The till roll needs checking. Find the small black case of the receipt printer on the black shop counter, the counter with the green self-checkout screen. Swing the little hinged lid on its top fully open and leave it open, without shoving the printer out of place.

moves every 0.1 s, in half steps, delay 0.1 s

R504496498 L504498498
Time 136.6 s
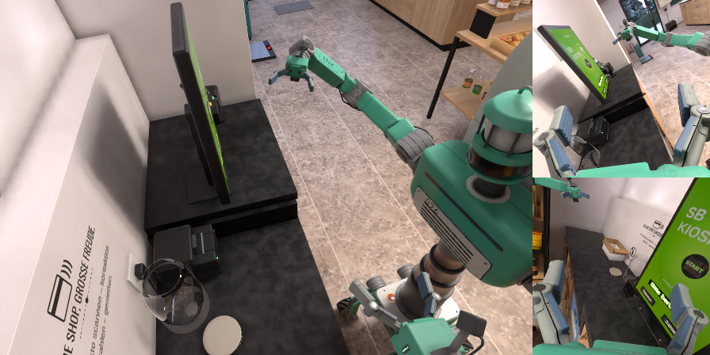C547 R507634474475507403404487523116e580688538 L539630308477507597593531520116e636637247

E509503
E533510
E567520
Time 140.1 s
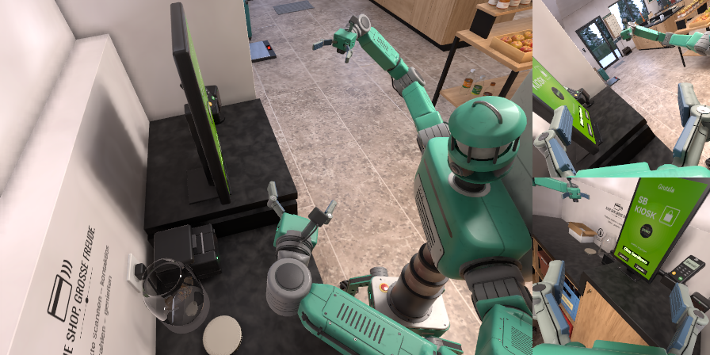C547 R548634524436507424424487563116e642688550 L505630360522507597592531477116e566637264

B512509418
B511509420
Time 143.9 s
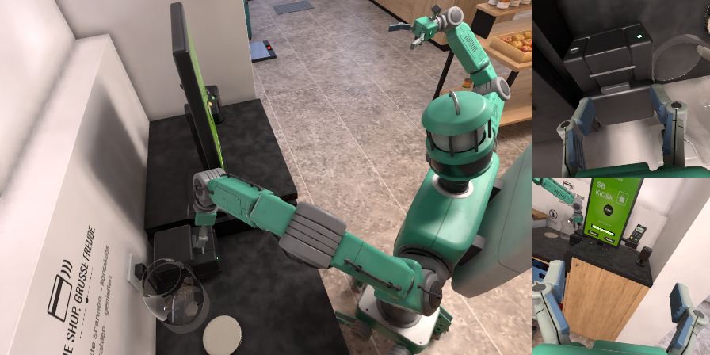C547 R612634542407507464464487592116e708688519 L430697379464593491523500403071e510625327

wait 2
L501498496
L501498494
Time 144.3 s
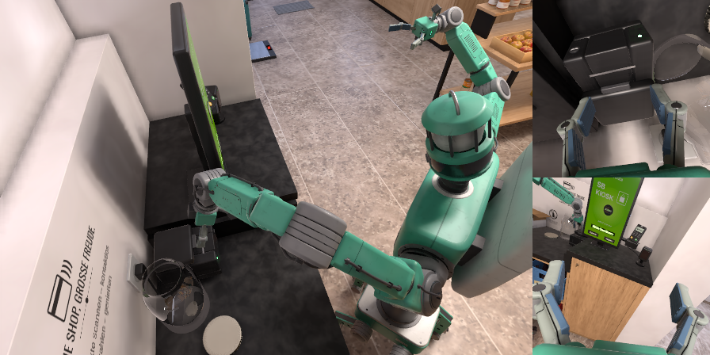C547 R612634542407507464464487592116e708688519 L430697379464593491522500403071e510625327

hold
hold
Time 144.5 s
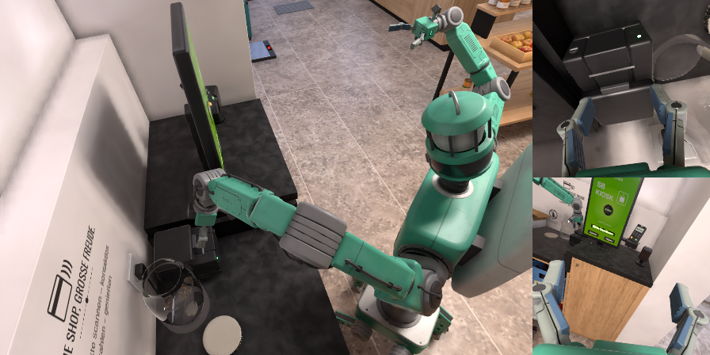C547 R612634542407507464464487592116e708688519 L430697379464593491522500403071e510625327

hold
L492512501
L484526504
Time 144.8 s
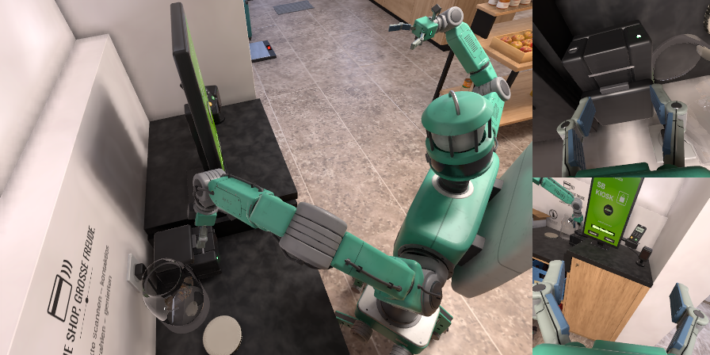C547 R612634542407507464464487592116e708688519 L430697379464593491522500403071e509625327

L481534509500498500500
L481532511e479524519
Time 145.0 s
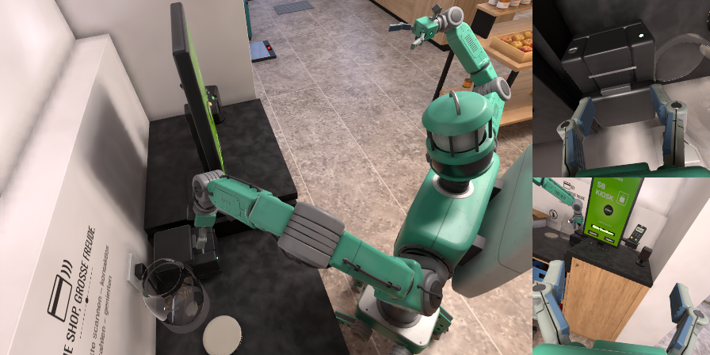C547 R613634542407507464464487592116e708688519 L428700379464593491522500403071e508626329

L487530506
L488526498
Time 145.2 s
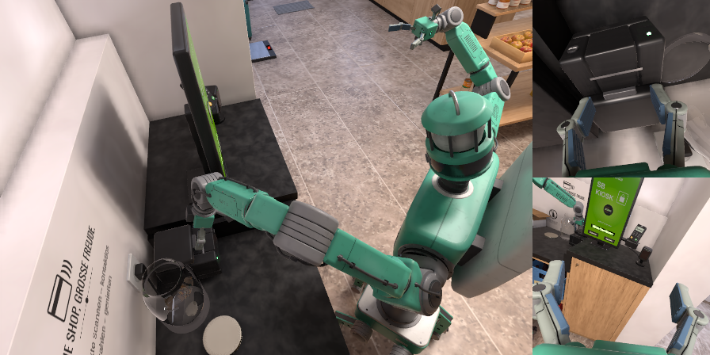C547 R612634542407507464464487592116e708688519 L426703381464593491523499403071e506629331

L489520496
L491514495
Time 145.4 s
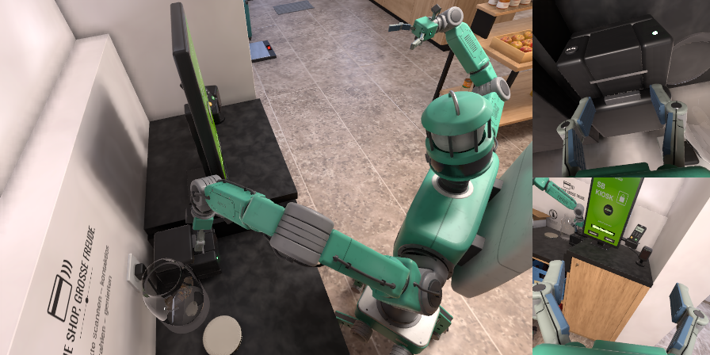C547 R612634542407507464464487592116e708688519 L425707381464593491523499403071e505630331

L495508497
hold
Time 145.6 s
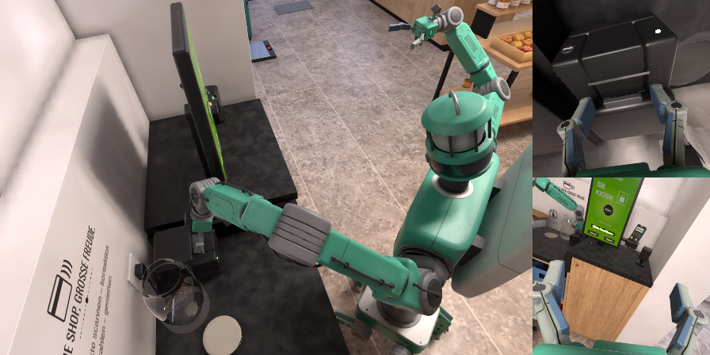C547 R612634542407507464464487592116e708688519 L424709381464593491523500403071e504632332

hold
L501496496502500500473
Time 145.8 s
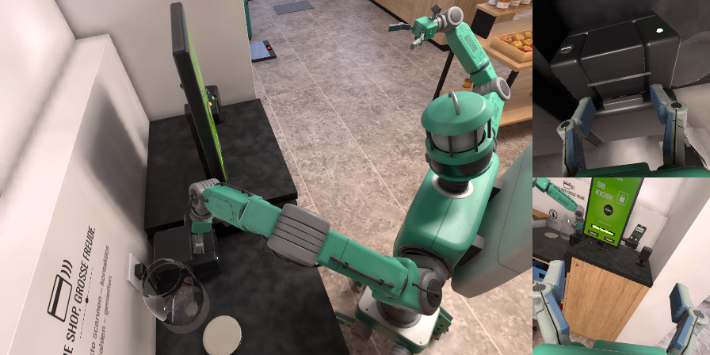C547 R612634542407507464464487592116e708688519 L423709381464593491523500403071e504632332

hold
hold
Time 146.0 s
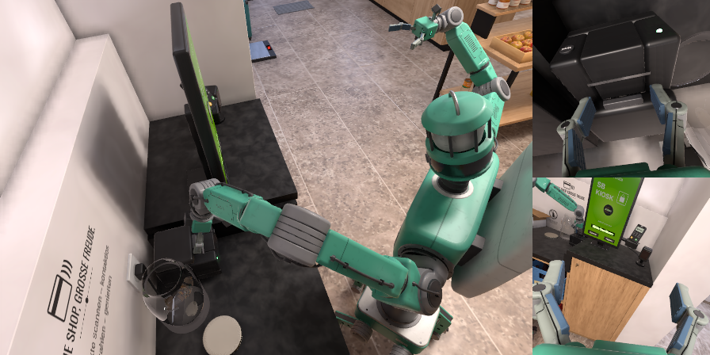C547 R612634542407507464464487592116e708688519 L423709381464593491523500403071e504632332

L502498498
hold
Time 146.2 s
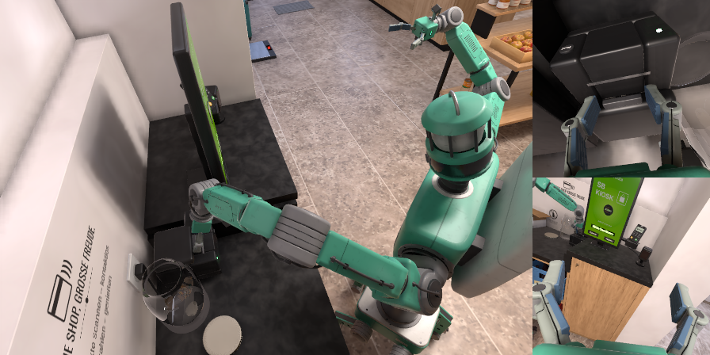C547 R612634542407507464464487592116e708688519 L424709381464593492523500403050e504632331

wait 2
L500490498500500502500
L498482498
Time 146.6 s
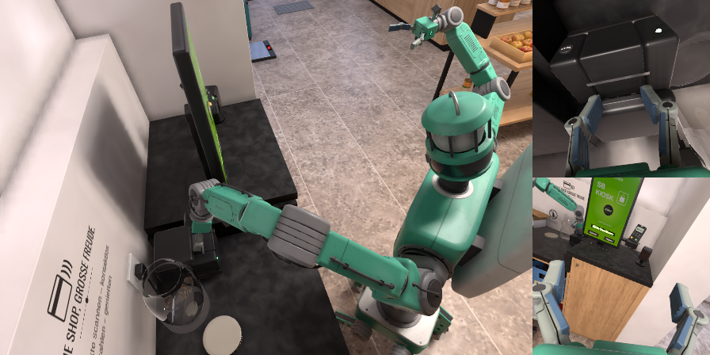C547 R612634542407507464464487592116e708688519 L424709381464593492523500403050e504632331

L495466497499500504500
L489454496499500504504
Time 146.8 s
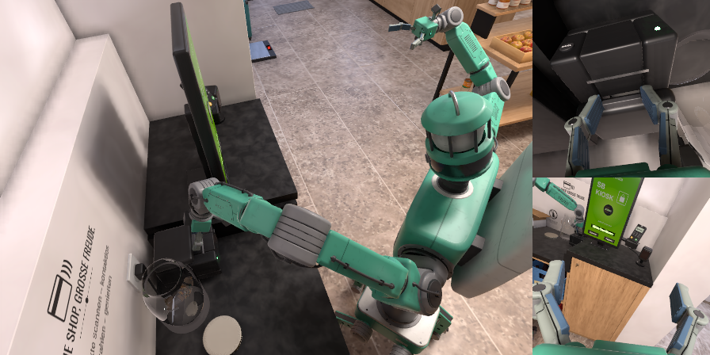C547 R612634542407507464464487592116e708688519 L423707381464593491523500403050e504631331

L483446495501500506500
L476442491501500506500
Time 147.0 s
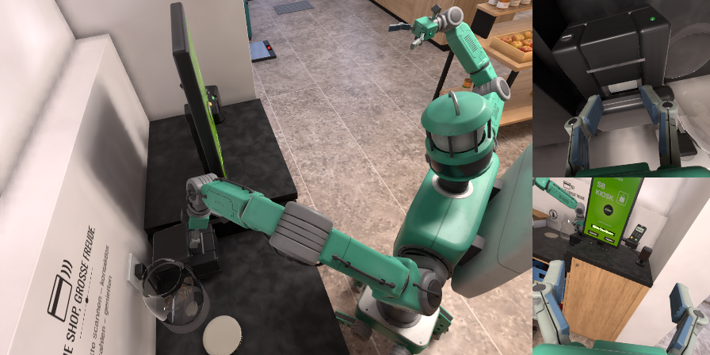C547 R612634542407507464464487592116e708688519 L422702380463592490523499403050e505630332

L466440489501500508490
L458440488501500508504e491510505
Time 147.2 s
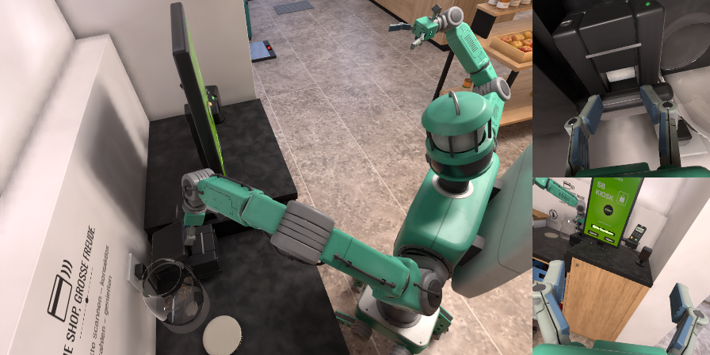C547 R612634542407507464464487592116e708688519 L419696380461591490523499403050e505630332

L451446485501500508500e485518508
L445452484501500508500e482522515
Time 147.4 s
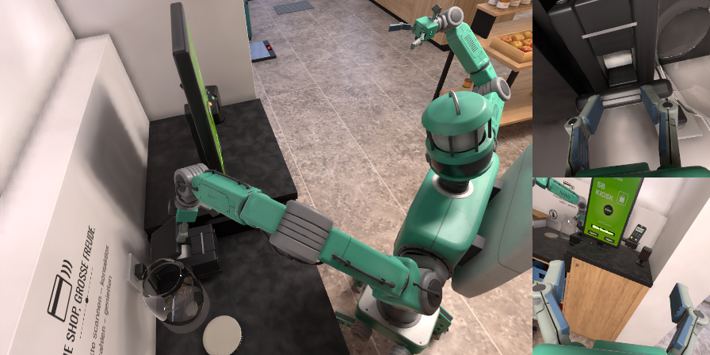C547 R613634542407507464464487592116e708688519 L415690379459591489523499403050e505630333

L441460483500500510500e479528521
L441468483
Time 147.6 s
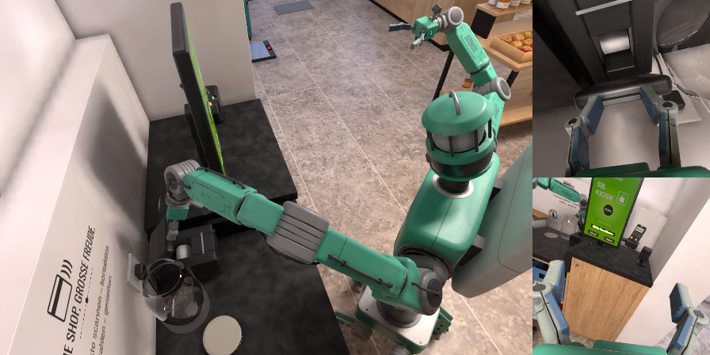C547 R613634542407507464464487592116e708688519 L408685377456589489523499403050e502634335

L445478484501500508500
L449484484501500508500
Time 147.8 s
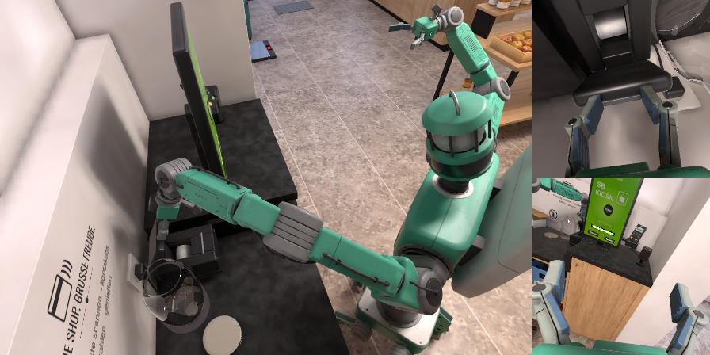C547 R613634542407507464464487592116e708688519 L403682376455589489523500403050e501636336

L457490486
L464494487499498504500
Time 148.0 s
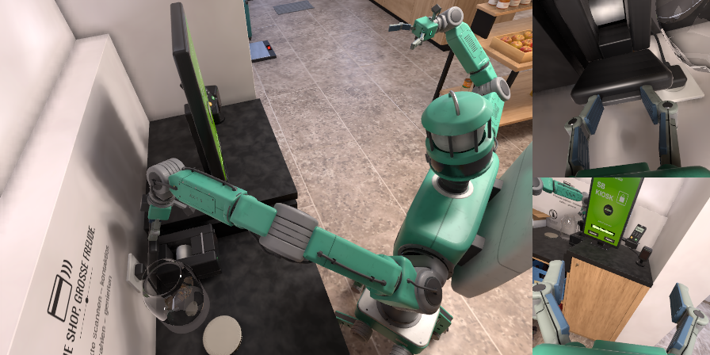C547 R612634542407507464464487592116e708688519 L398681375453588489523500403050e497641340

L474498490
L485500492501500504500
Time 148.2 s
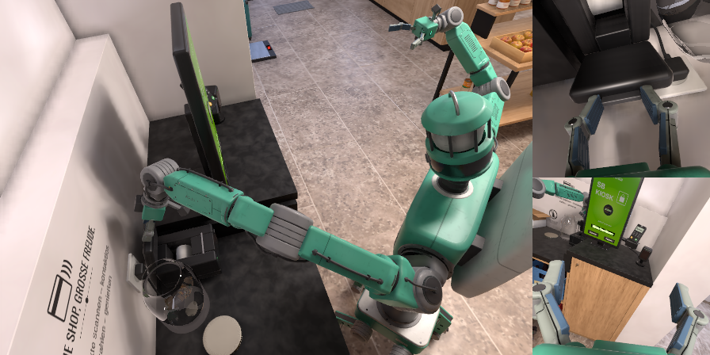C547 R612634542407507464464487592116e708688519 L395681374452587488523499403050e496643341

hold
hold
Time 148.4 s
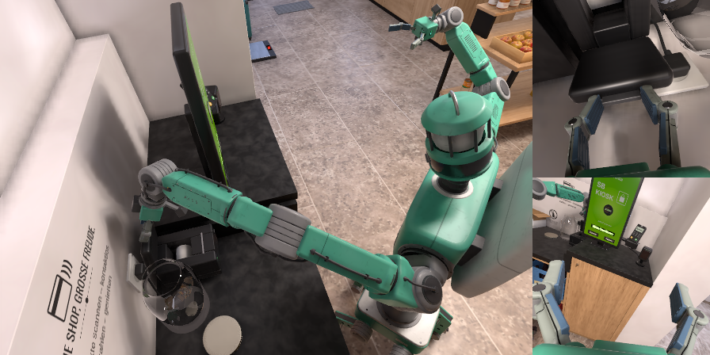C547 R612634542407507464464487592116e708688519 L394681374451587488523500403050e496644342

L499500496502500500500
hold
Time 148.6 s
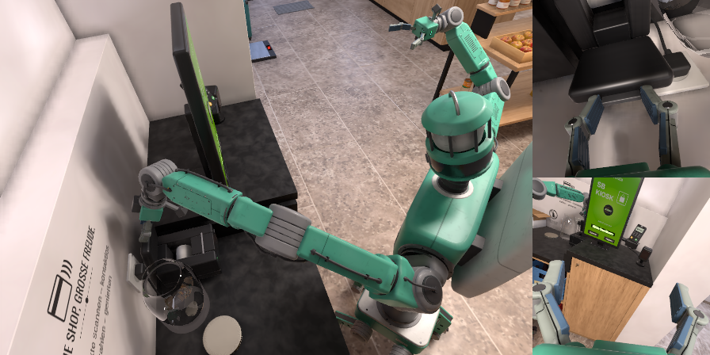C547 R613634542407507464464487592116e708688519 L394681374451586488523500403050e496644342

hold
L499500496502500500520
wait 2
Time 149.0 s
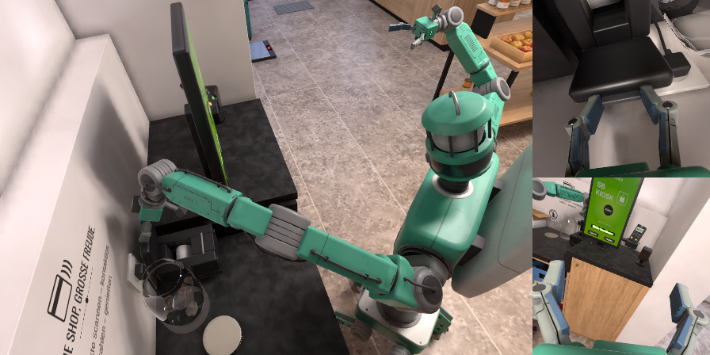C547 R613634542407507464464487592116e708688519 L394681374452587488523500403050e495645342

hold
hold
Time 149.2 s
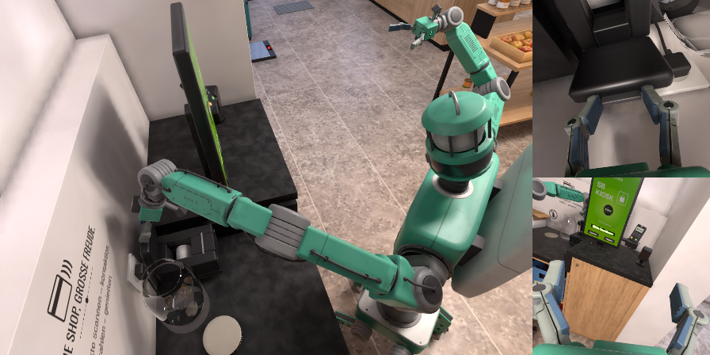C547 R612634542407507464464487592116e708688519 L393681374452587488523500403069e495645342

hold
L506494497
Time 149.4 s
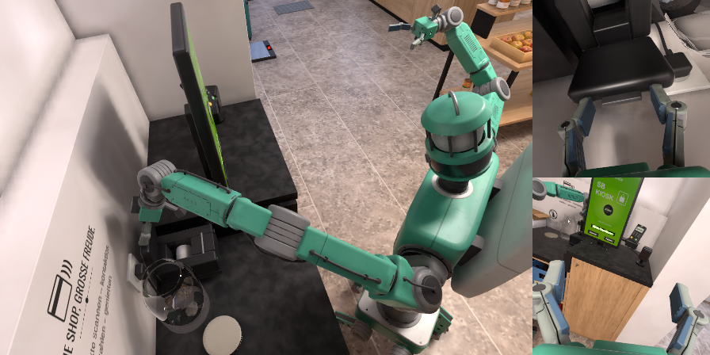C547 R612634542407507464464487592116e708688519 L393681374452587489523500403070e495645342

L510488498
L516478500
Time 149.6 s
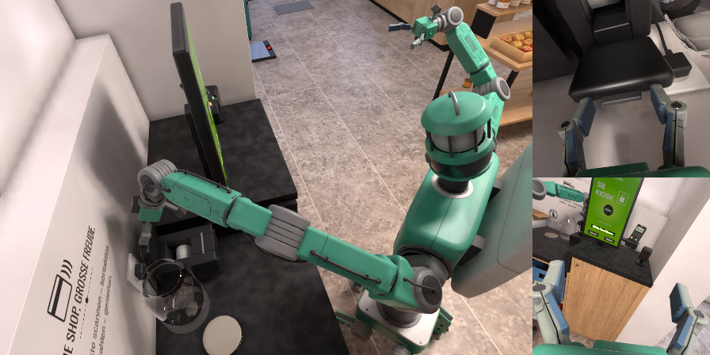C547 R612634542407507464464487592116e708688519 L394680374452587489523500403070e495644342

L533466503
L554460506
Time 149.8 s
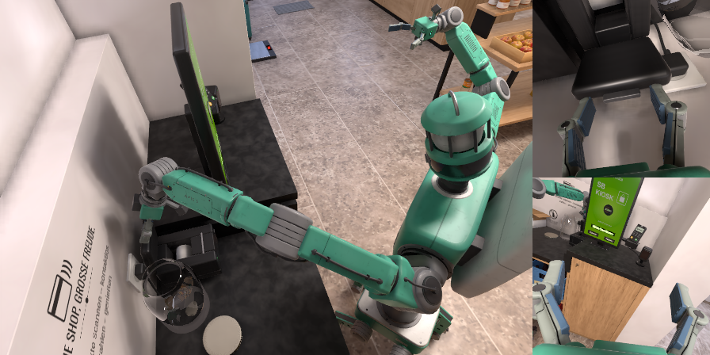C547 R612634542407507464464487592116e708688519 L395678374452587489523500403070e496643341

L580464508
L599476509e556426457
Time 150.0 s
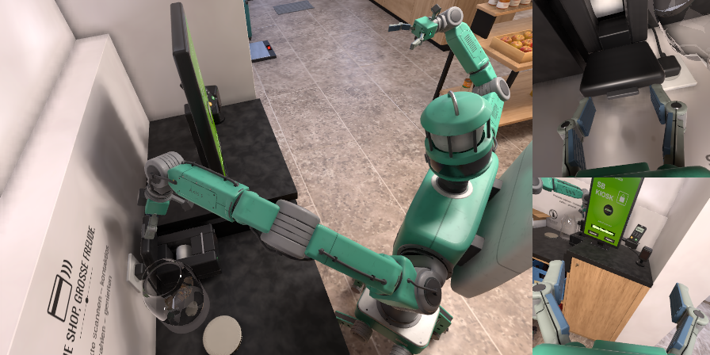C547 R612634542407507464464487592116e708688519 L404674376451587489523500403070e503633337

L610486507e562430454
L612494505e563440460
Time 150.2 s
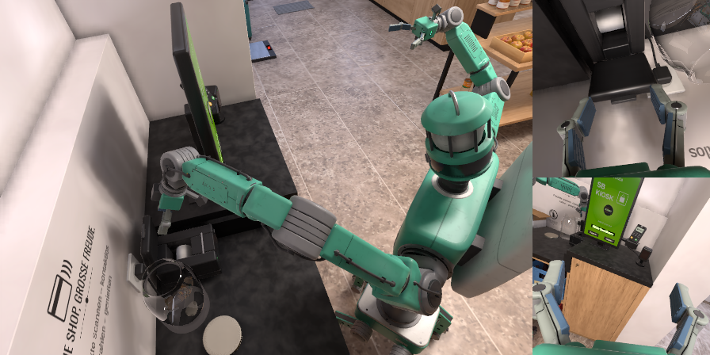C547 R613634542407507464464487592116e708688519 L415672377451586489523501403070e510625331

L604498502e558452469
L589500500e549464476
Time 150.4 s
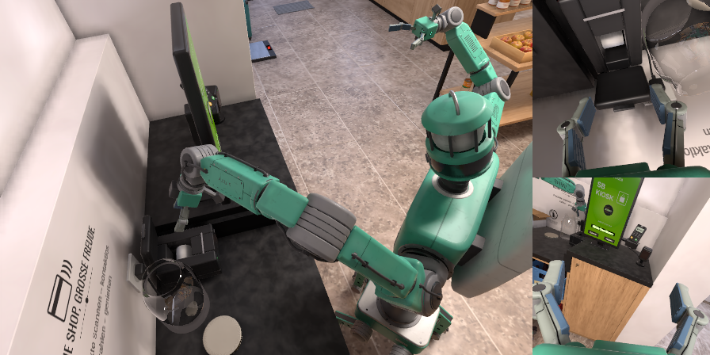C547 R613634542407507464464487592116e708688519 L426672378451586489523501403070e517619327

L565500500e534476487
L542500500e519486495
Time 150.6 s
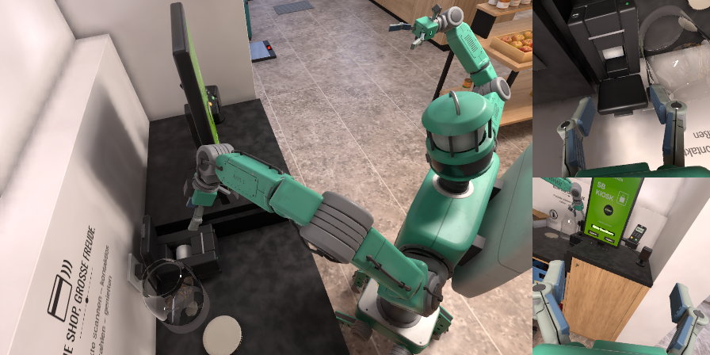C547 R613634542407507464464487592116e708688519 L433672378451586489523501403070e520617326

L518498499e506496501
Le499500504
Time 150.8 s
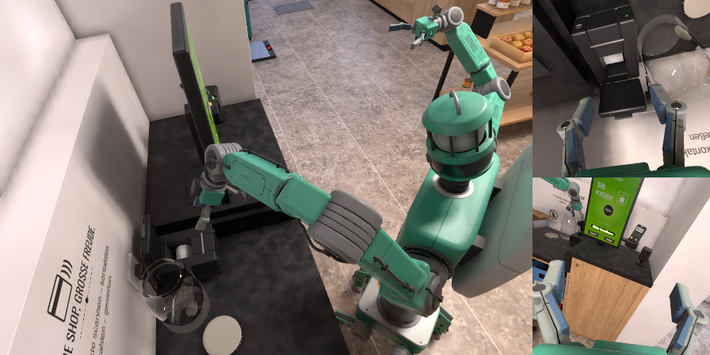C547 R613634542407507464464487592116e708688519 L436672378451586489523501403070e523615324

hold
hold
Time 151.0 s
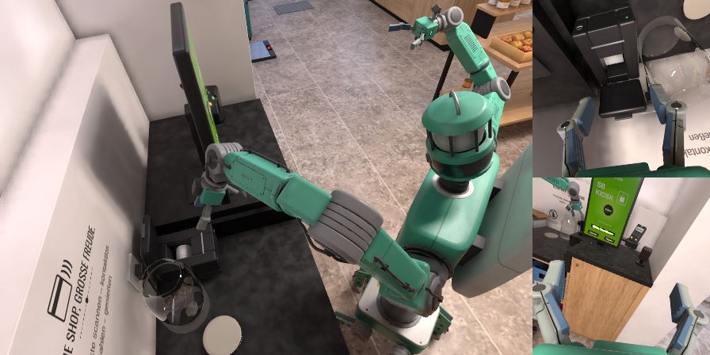C547 R612634542407507464464487592116e708688519 L436672378451587489523500403070e523615324

hold
hold
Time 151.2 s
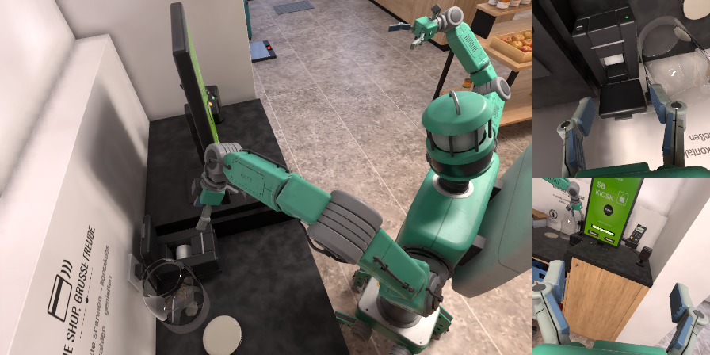C547 R612634542407507464464487592116e708688519 L436672378452587489523500403070e523615324

hold
hold
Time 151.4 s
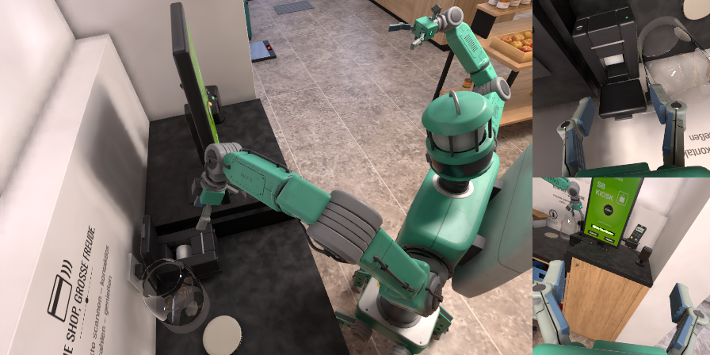C547 R612634542407507464464487592116e708688519 L436672378452587489523500403070e523615324

hold
hold
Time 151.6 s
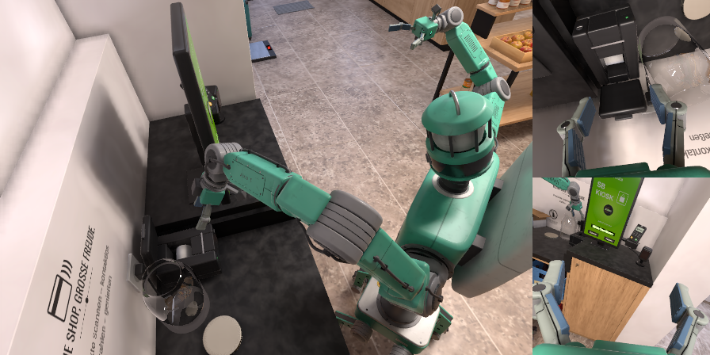C547 R612634542407507464464487592116e708688519 L436672378452587489523500403070e522615324

hold
